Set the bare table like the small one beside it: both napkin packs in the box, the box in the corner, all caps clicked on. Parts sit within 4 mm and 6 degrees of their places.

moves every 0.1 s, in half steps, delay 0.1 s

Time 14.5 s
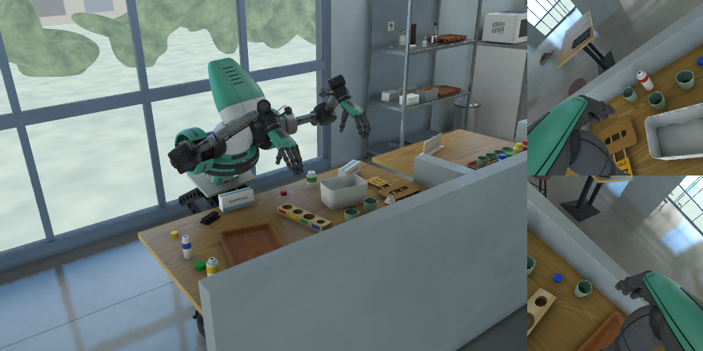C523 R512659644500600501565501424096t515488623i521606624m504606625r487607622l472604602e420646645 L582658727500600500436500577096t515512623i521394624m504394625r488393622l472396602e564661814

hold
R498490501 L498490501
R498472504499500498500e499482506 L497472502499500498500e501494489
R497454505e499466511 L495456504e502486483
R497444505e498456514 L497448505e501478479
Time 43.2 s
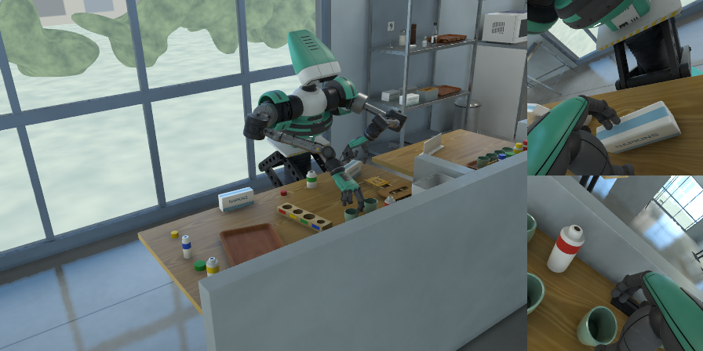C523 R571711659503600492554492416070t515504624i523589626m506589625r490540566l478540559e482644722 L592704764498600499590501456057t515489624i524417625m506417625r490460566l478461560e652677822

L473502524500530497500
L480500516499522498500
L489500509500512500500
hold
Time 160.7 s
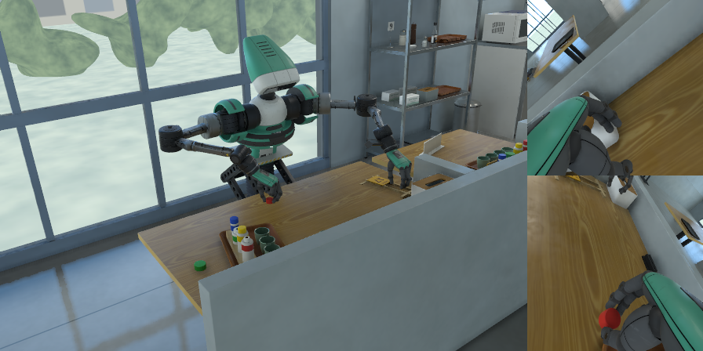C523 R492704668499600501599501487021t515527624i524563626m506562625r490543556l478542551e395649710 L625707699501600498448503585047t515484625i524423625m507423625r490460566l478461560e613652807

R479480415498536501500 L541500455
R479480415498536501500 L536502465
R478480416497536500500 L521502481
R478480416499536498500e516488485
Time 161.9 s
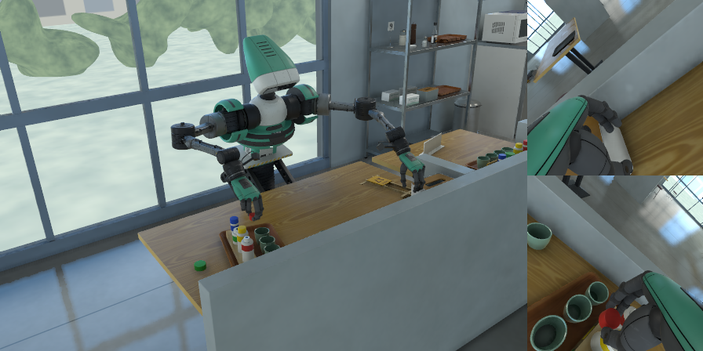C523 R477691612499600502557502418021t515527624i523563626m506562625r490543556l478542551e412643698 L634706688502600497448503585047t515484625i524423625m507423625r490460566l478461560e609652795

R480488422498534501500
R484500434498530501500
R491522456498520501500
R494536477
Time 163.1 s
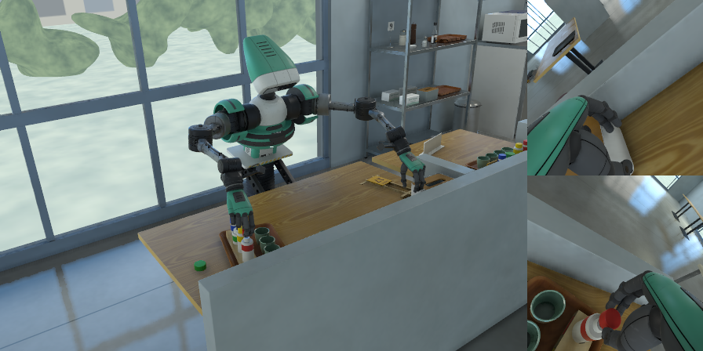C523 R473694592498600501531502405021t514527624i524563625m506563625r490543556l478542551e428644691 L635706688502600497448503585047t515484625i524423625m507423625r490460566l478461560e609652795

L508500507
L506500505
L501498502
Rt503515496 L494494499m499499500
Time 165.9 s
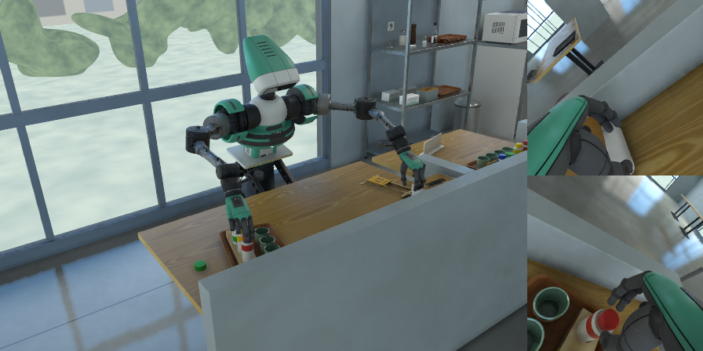C523 R472698593502600500530500405037t515521624i524573625m506572625r490540565l478540558e425645692 L635705689502600497448503585047t515484625i524423625m506422625r490460566l478461560e610652796

R509484473r500500501
R511498469
R510508474
R505516486
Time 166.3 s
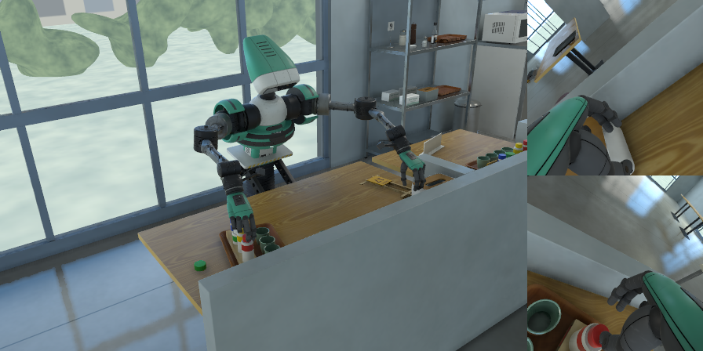C523 R474695587502600501530500405037t515521624i524573625m506572625r490540566l478539559e434645689 L635705689502600497448503585047t515484625i524423625m506422625r490460566l478461560e610652796

R499520496
R497530500t501501500
R499538498
R499540496
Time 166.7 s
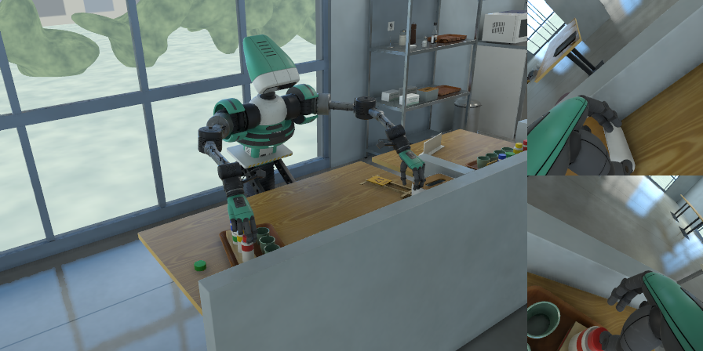C523 R474696587503600500530500405036t514521624i524573625m506572625r490540566l478539559e438646689 L635704690502600497448504585047t515484625i524423625m506422625r490460566l478461560e610652796

hold
R498538494498500501500
Rt502499502
hold
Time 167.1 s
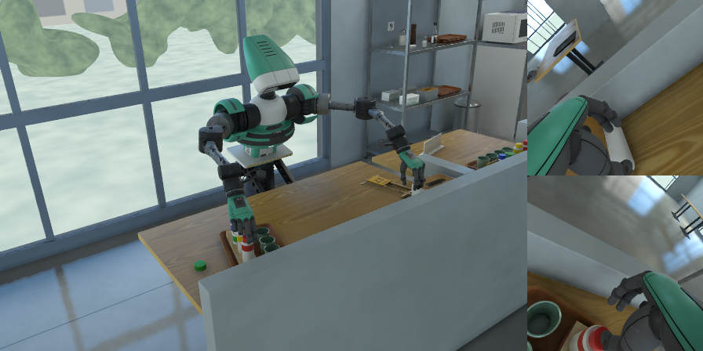C523 R474697587503600501530500405036t514522623i524573625m506572625r490540566l478539559e438646689 L635705690502600497448504585047t515484625i524423625m506422625r490460566l478461560e610652796

hold
R499544493
R499548493t503498501
hold
Rt503497501
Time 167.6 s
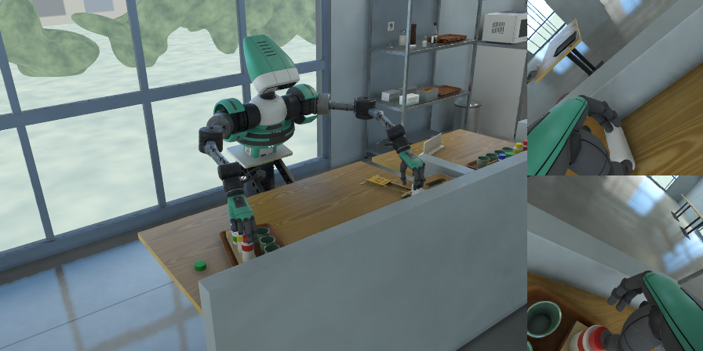C523 R474696587503600501530500405035t514523624i524573625m506572625r490540566l478539559e438647689 L635704690502600496448504585047t515484625i524423625m506422625r490460566l478461560e610652796

Rt503496502
hold
R498544491t504496502 L499498493
R498522491 L499476496
R495498494t504493501i499503500m500503500 L499454498501506502500t500502500i500497500m500498500
R485478497496506501500t504486501i499508500m500509500 L495454514501516504500t500508500i500492500m500492500
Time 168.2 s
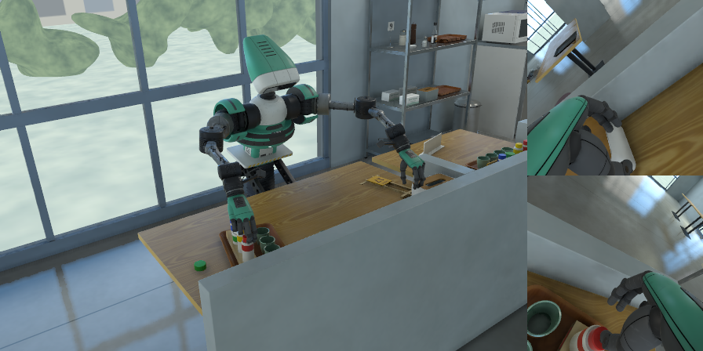C523 R474696587503600502530501405036t515522625i524573625m506572625r490540566l478539559e439646688 L635702690502600497448504585047t515484625i524423625m506422625r490460566l478461560e610651796

R470468503496512501500t502486500 L493470533502524506500t500513500i500486500m500487500
R447490513497518500500t498495499i500505500 L490492549502530509500t500516500i500484500m500485500
R431528519500522500500t497502499e438496515 L489510554503534510500
R421554516501526502500 L489518551504536512500
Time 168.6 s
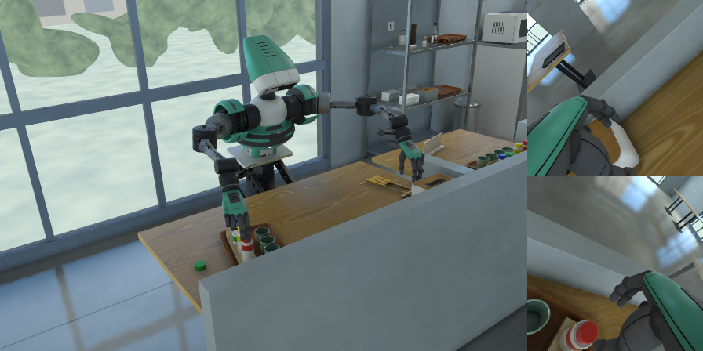C523 R468693588502600500522500403057t518508625i523580625m506581625r490540566l478539559e431644690 L633696696497600498463501593073t515496625i524409626m506409625r490460566l478461560e612650803

R417562514501528502500 L490520549503538513500
R415562515500528503500 L489520551503538513500e504508535
R418560518501528502500 L489520554503536510500
R418558518502528503500 L489518554503536510500
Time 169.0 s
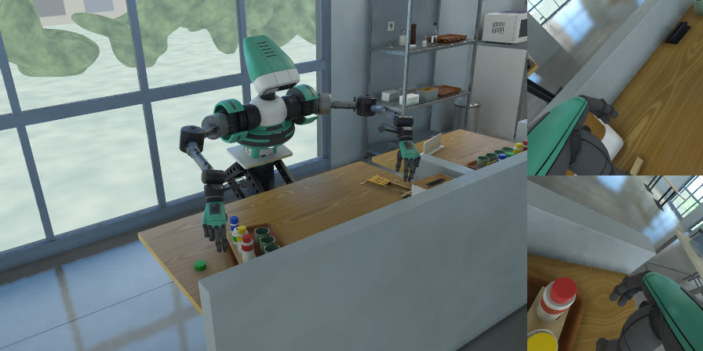C523 R450705591500600500502500400054t515512625i523581625m506581625r490540566l478539559e418646694 L630700707489599502490497599084t515503625i524404625m506404625r490460566l478461560e614653812

R420558517502528503500 L489520551504538512500
R436550512500522503500 L491518550503538513500
R453534509500516503500 L488520550503536513500
R474518505 L488518553503536510500
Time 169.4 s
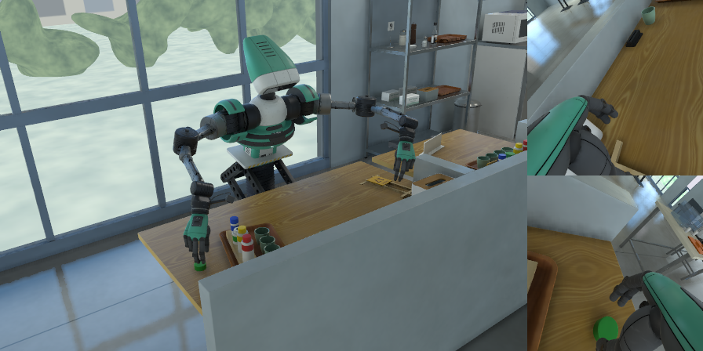C523 R433717594499600501482500402054t515512625i523581625m506581625r490540566l478539559e412649697 L627704719482598508518495598084t515503625i524404625m506404625r490460566l478461560e614655817

L488518553503536510500
R500500500500500500500 L489518551503536510500
L489520551504536512500
L488518550504538512500
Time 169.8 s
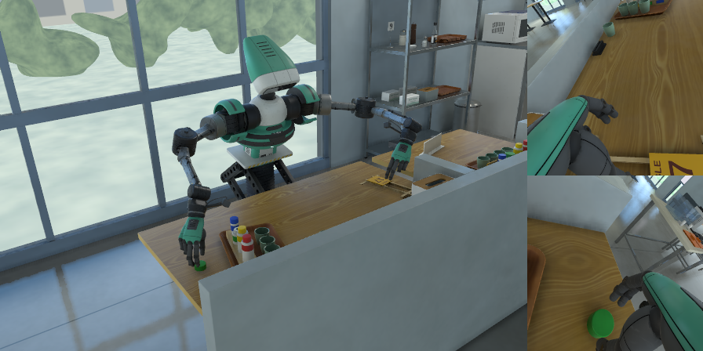C523 R430719595498600501479500402054t515512625i523581625m506581625r490540566l478539559e411650698 L625708731478596515544496590084t515503625i524404625m506404625r490460566l478461560e614658819

L487518551503538510500e501502494
L487518548503534510500
L489518544503530510500
L492526532503524508500
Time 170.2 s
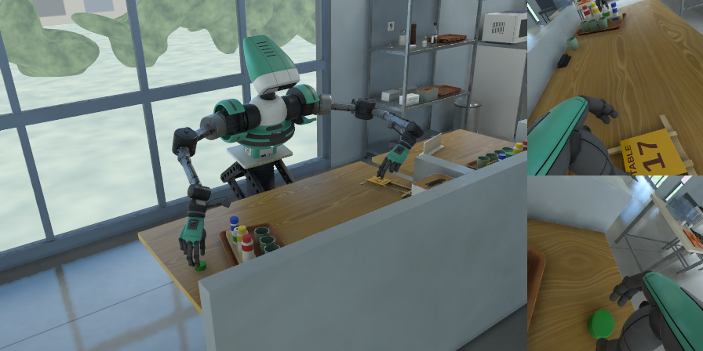C523 R430719595498600501479500402054t515512625i523581625m506581625r490540566l478539559e411650698 L622711742476594524567499574084t515503625i524404625m506404625r490460566l478461560e614659819

L496532518502514503500
L499524508
hold
L500500500500500500500
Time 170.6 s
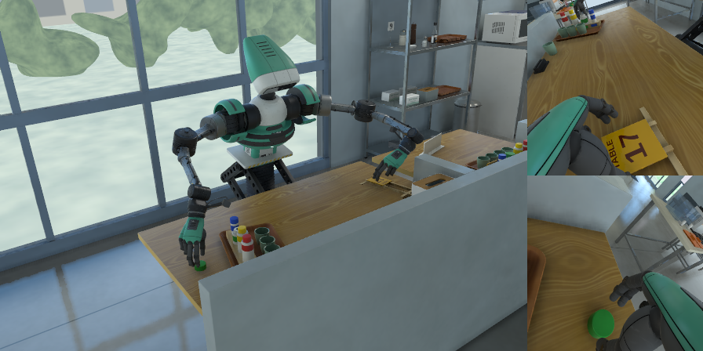C523 R430719595498600501479500402054t515512625i523581625m506581625r490540566l478539559e411650698 L621717747475593528576500565084t515503625i524404625m506404625r490460566l478461560e613661818

hold
hold
Lt500501500i498499500m500505499
Lt500504500i496496500m499527492
Lt500507499i493493499m499547471
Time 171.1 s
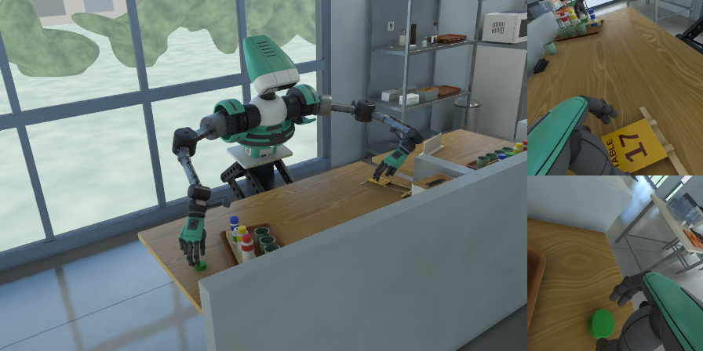C523 R430719595498600501479500402054t515512625i523581625m506581625r490540566l478539559e411650698 L621717747475593528576500565083t515503625i523403625m506408625r490460566l478461560e613661818

Lt500508498i493493498m500543455
hold
Lm501506482
Lm501502493
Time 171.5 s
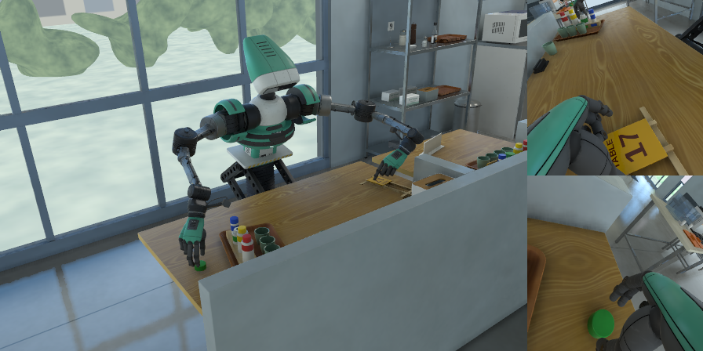C523 R430719595498600501479500402054t515512625i523581625m506581625r490540566l478539559e411650698 L621717747475593528576500565071t515512623i516395624m505456580r490460566l478461560e613661818

Lm501500495
Lm500500496
hold
hold
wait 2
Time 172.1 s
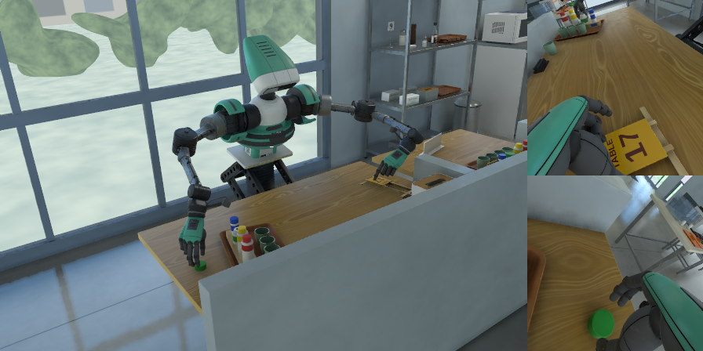C523 R430719595498600501479500402054t515512625i523581625m506581625r490540566l478539559e411650698 L621717747475593528576500565072t515512623i515395623m506457574r490460566l478461560e613661818

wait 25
R500512500 L500514500t501492502i500508502
R500526500 L499528498t501490503i500512503m500500499l500500499
R500532500502502499500 L499532498t500494501i500507501m501500500l501500500
R500528500 L500528500t500498500i500503500m501500500
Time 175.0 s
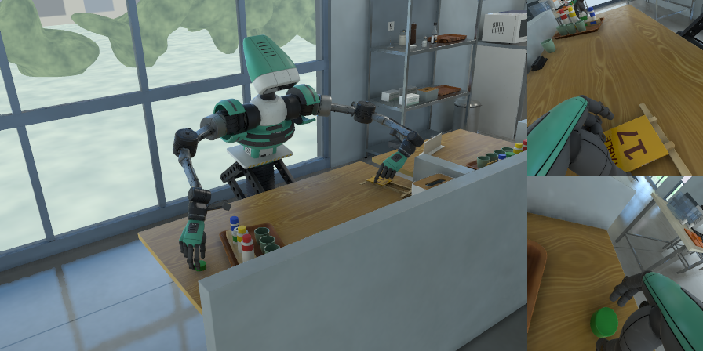C523 R430723595498600501479501402054t515512625i523581625m506581625r490540566l478539559e412651697 L621721747475593528576500565060t515505625i515404626m506457574r490460566l478461559e613662817

R498516501 L498516501t500495501i500504501m500500498r500500499l500500499
L498504501t500499500i500499500m499500500r500500501l500499500
Ll500500501
Rt500503500i500497500m500497500 Lt500502499i500500499r500500501l500500501
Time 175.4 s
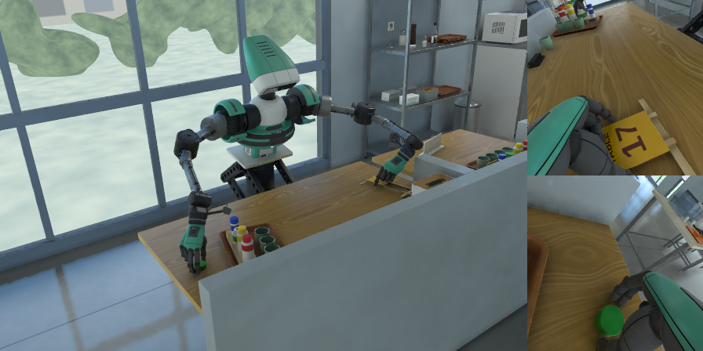C523 R430726595499600501478501402054t515512625i523581625m506581625r490540566l478539559e413652697 L621724747475593528576500565056t515502625i515405626m506457573r490460566l479461559e613664816

Rt500505500i500495500m500495500 L500500500t500498499i500504500
Li500505500
Rt499505500i500495500m500495500 Lt500496500i500505500
Rt499504500i500495500m500495500 Lt500495500i500504500
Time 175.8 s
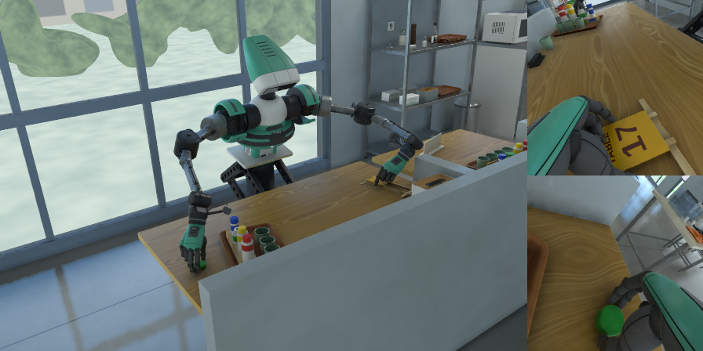C523 R430726595499600501478501402045t516516625i523576625m506576625r490540566l478539559e413652697 L621724747475593528576500565053t516500624i515409626m506457574r490460566l478461560e613664816

Rt500504500i500495500m500495500 Lt500495500i500505500
Rt500505500i500495500m501495500 Lt500496500i500505500
Rt500501500i500495500m501495500 Lt500495500i500505500
Rt500503500i500499500m500499500 Lt500497500i500502500r500500499
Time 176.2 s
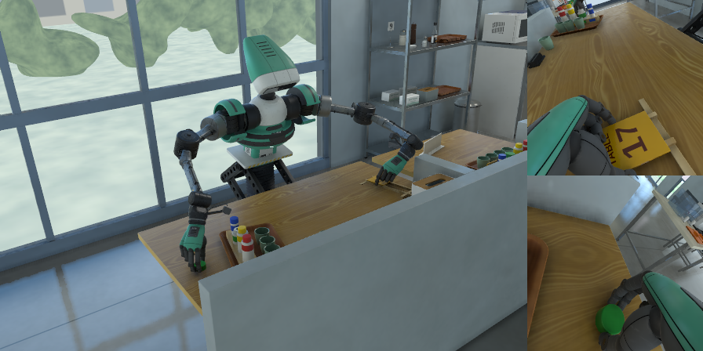C523 R430726595499600501478501402037t515520625i524571626m506571625r490540566l478539559e413652697 L621724747475593528576500565046t516496624i515413625m506457574r490460566l478461560e613664816

Rt501509498i500497499m500498499r500500499l501500499 Lt500492500i500506500m500500498r500500497l501500498
Rt501516497i499496499m499496498r500500497l501500497 Lt500491500i500508500m501500497
Rt501516496i499493498m500494497 Lt500490500i500510500r500500497l501500497
Rt501515497i499491498m500492498r500500497 Lm500500497r500500497l501500497
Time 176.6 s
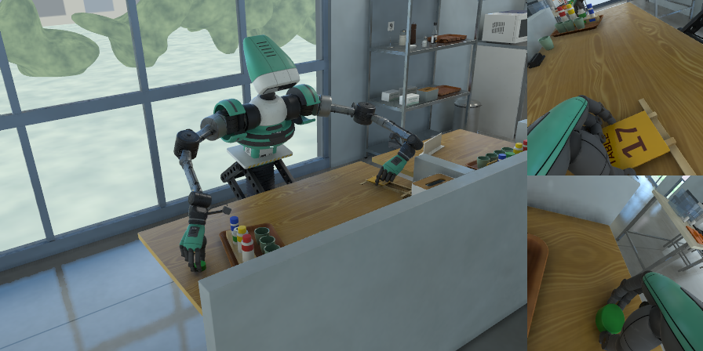C523 R430726595499600501478501402035t515522624i524571626m506571625r490540564l479539557e413652697 L621724747475593528576500565044t515495624i515414625m506457572r490460564l479461558e613664816

Rr500500497l500500498 Lm500500497r500500497
Rl501501498 Lm500500497r500500497l500500498
Rr500500497l501501498 Lm500500497r500500497l500500498
Rr500500497l500501498
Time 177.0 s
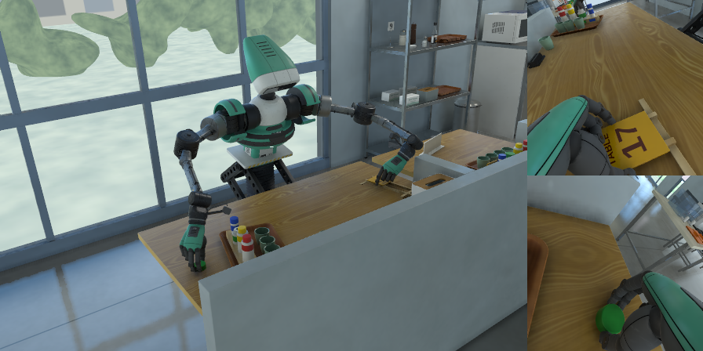C523 R430726595499600501478501402034t515521624i524570625m507571625r490540561l479540555e413652697 L621724747475593528576500565044t515495624i515414625m506457568r490460560l479461555e613664816

R500494500 L500496500m500500497r500499497l500499498
R505472503r500501497l500500498 L496474495499500498500
R514448512500504500500 L491454482495500497500m500500497l500499498
R535434531500514500500 L477456457484502490500
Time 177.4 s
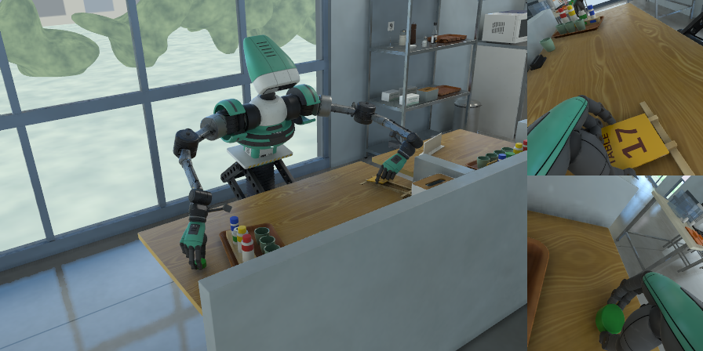C523 R431722595499600501478501403034t515521624i524570625m507571625r490541558l479541552e412651697 L620721746476593527576500565044t515495624i515414625m506456565r490459557l479460553e613663817

R558436551500520500500r499501499l500501499e475472517 L464468434476502483500m500499498r499499499l500499499e503486498
R570440560500524500500e483474511 L457478419472504481500e501488489
R574444562500526500500 L455484413471504479500
R574446562500526500500t502515497r500502499 L453488410470502478500m500499500r500498499l500499499
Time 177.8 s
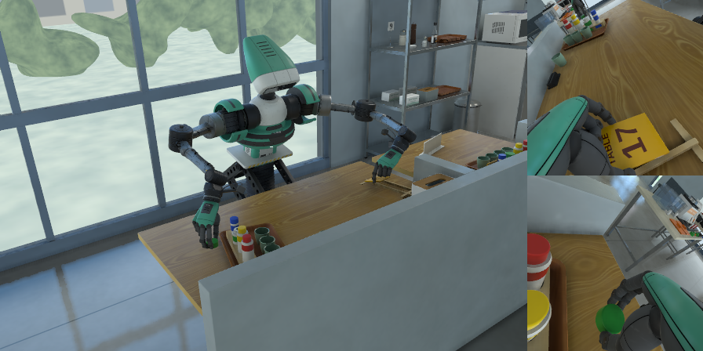C523 R443708606499600500463500407034t515521624i524570625m507571625r490542556l478541551e407646700 L613714730488599511577502563045t515495624i515414625m506456563r490459557l478459551e613660816

R574448562502526499500 L453486410468502479500
R568458558503524500500 L452488413468504479500
R559472550503522500500 L454488412468504479500
R541502534503514500500e521490488 L454490412468504479500e493500465
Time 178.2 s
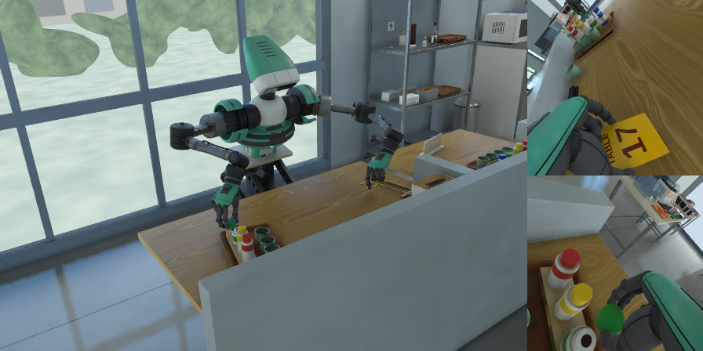C523 R458698619499600500446499416034t516521624i524570625m507571625r490543556l478541551e409643699 L603712710504599489579503561045t515495624i515414625m506455563r490457556l478458551e613661811

R522528518503506500500e515496491 L454490412468502479500e492498463
R508526507 L453488410467502477500
L453490410469504476500
L454490412470504478500
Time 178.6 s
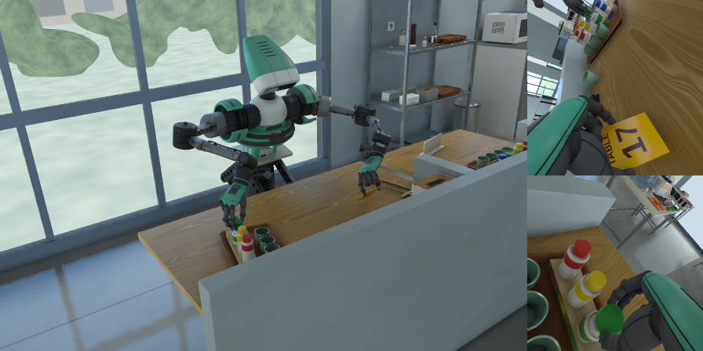C523 R463702622499600501442500418034t516521624i524570625m507571625r490543556l478541551e412642698 L594709689519592466581504558045t515495624i515414625m506455563r490457556l478458551e611662802

L455492413468502479500
L455492410467502477500e477504447
L455494410469504476500e470502442
L455492410470504478500e466506440
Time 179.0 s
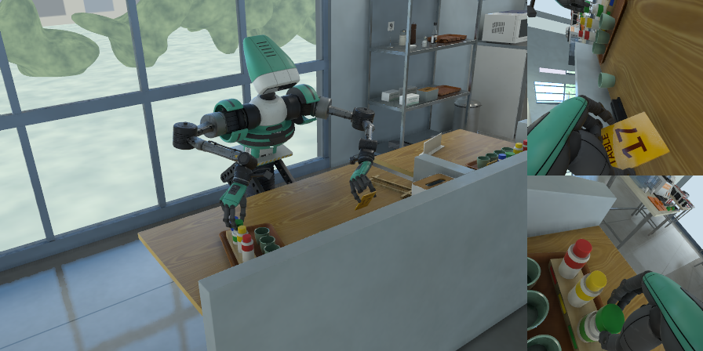C523 R463702622499600501442500418034t516521624i524570625m507571625r490543556l478541551e412642698 L584706669532578446583504555045t515495624i515414625m506455563r490457556l478458551e606663790

L455492410468502479500
L455494410467502477500
L455494410469504476500
L458496414470504478500
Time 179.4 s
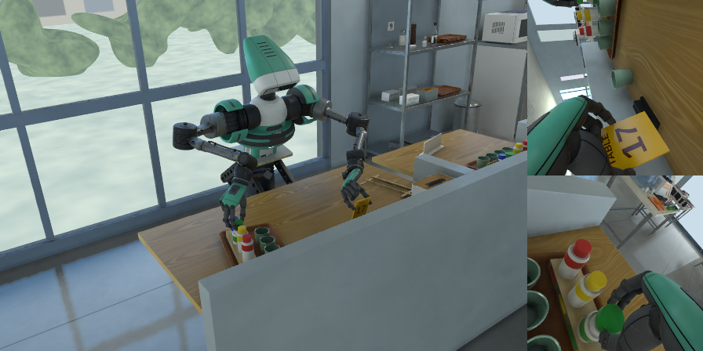C523 R463702622499600501442500418034t516521624i524570625m507571625r490543556l478541551e412643698 L575704648541557429585502552045t515495624i515414625m506455563r490457556l478458551e597665777

L462498423472502481500
L474512444481502485500
L487524470488500491500
L496520488495500497500
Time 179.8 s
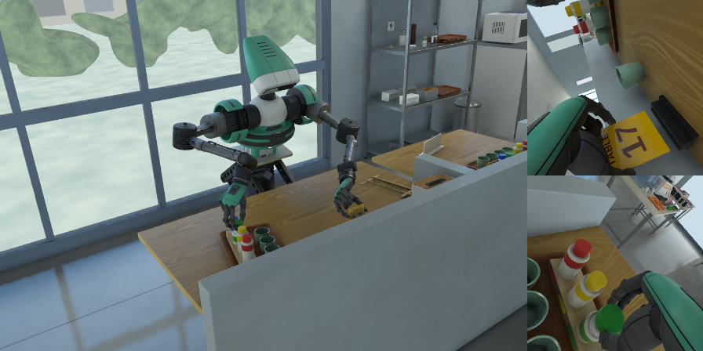C523 R463702622499600501442500418034t516521624i524570625m507571625r490543556l478541551e412643698 L568704633546539420587500550045t515495624i515414625m506455563r490457556l478458551e584669765

L500508497
hold
hold
L502504499498502497500
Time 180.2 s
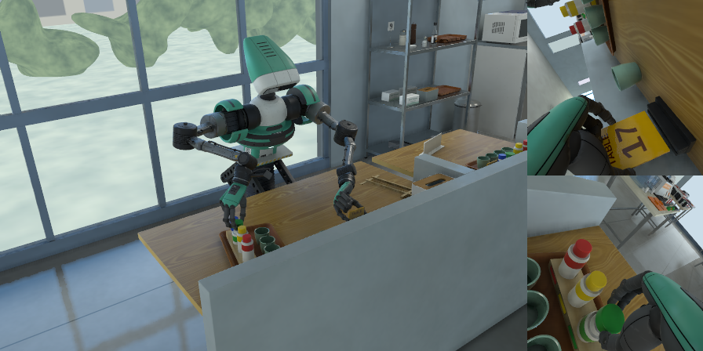C523 R463702622499600501442500418034t516521624i524570625m507571625r490543556l478541551e412643698 L568706633546538420587500550045t515495624i515414625m506455563r490457556l478458551e581671764

L503508498496502495500
Rt500515497m499492497 L503510498
L500514500
L497514502497502500500
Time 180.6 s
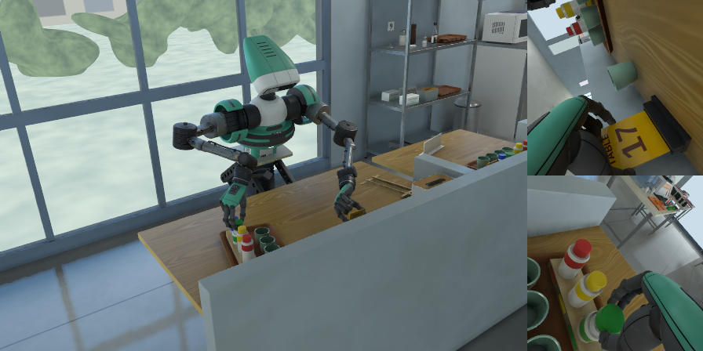C523 R463702622499600501442500418034t515521624i524570625m506570625r490543556l478541551e412643698 L568708632546536419587499549045t515495624i515414625m506455563r490457556l478458551e581672764

L498516504495500497500
L500516503494500495500
L498514504495500497500
L500506503496500498500
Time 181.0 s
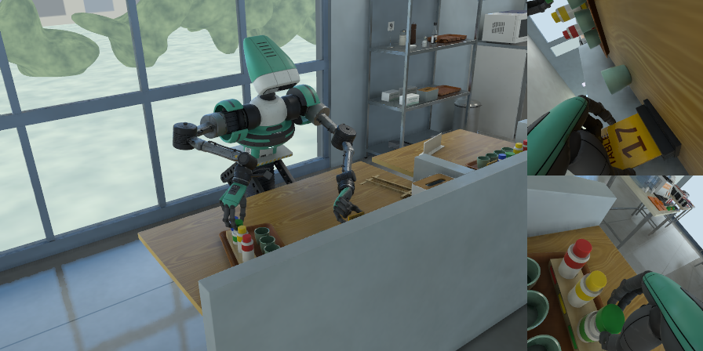C523 R463702622499600501442500418034t515521624i524570625m506570625r490543556l478541551e412643698 L568711632546532417587499549045t515495624i515414625m506455563r490457556l478458551e579676765

hold
hold
R500514503500502500500
R501528504
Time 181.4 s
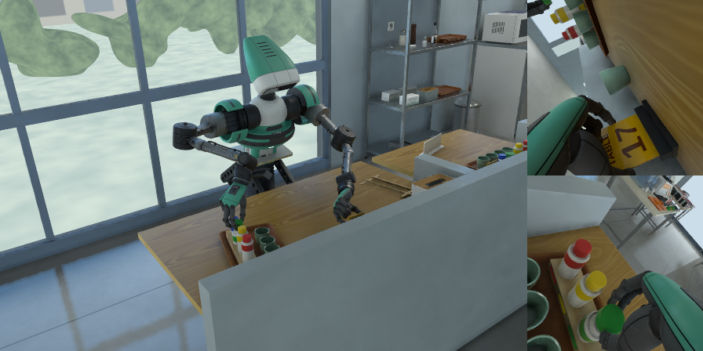C523 R463702622499600501442500418034t515521624i524570625m506570625r490543556l478541551e412643698 L568711633547530417587499549045t515495624i515414625m506455563r490457556l478458551e579678765

R501530504
R501522502t501511498i499494499m500494498 Lt499493500i501507500
R500512500t500504500i500498500m500498500 Lt500498500i501502500
Rt500499500i500501500m500501500 Lt500501500i500499500
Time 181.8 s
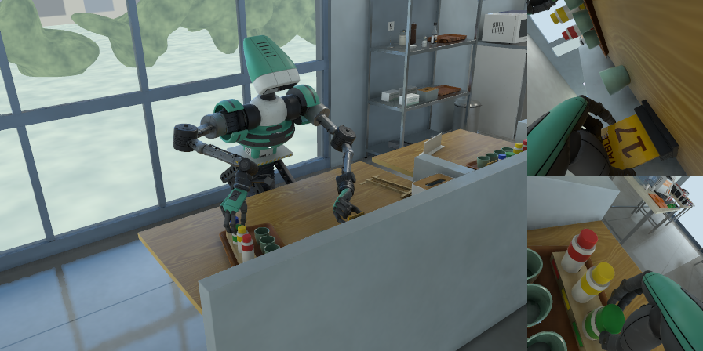C523 R463708623499600501442500419034t515521624i524570625m506570625r490543556l478541551e413644697 L568711633547530417587499549045t515495624i515414625m506455563r490457556l478458551e579678765

R498502501t500499500m500502500 Lt500501500
Rt500499500i500502500m500502500 Lt500502500i499498500
Rt500498500i500503500m500502500 L500500500t500502500i500498500
Rt500495500i500507500m500505500r500499501l500499501 Lt500506500i500493500m500501502r500501501l500501501
